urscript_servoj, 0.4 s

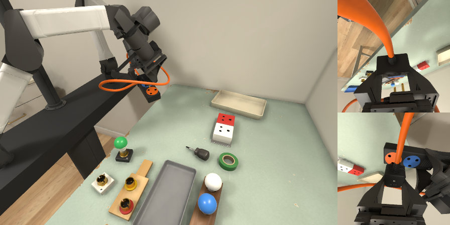R joints 48 44 45 57 82 7, 401 128 206, 26 50 -82, -72 67 18, 43. L joints 21 -15 132 35 85 -26, 324 204 143, 41 -25 -88, 71 69 13, 61. Camera 659 -426 466, -26 77 -59, 95 29 -3
servoj([0.8434, 0.7750, 0.7817, 0.9983, 1.4270, 0.1201]) # right
rq_move(110) # right
servoj([0.3585, -0.2534, 2.2954, 0.6043, 1.4762, -0.4539]) # left
rq_move(47) # left

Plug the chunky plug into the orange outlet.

servoj([0.8344, 0.7751, 0.7816, 1.0031, 1.4082, 0.1239]) # right
rq_move(144) # right
rq_move(81) # left
